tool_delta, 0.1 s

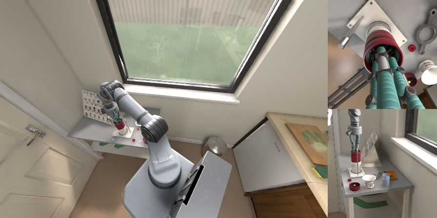R -408 796 566, 0 100 0, 15 0 99, 20. Base. Camera 990, 0 75 67, 100 0 0

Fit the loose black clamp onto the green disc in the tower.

R499500500500500500492 B500500500
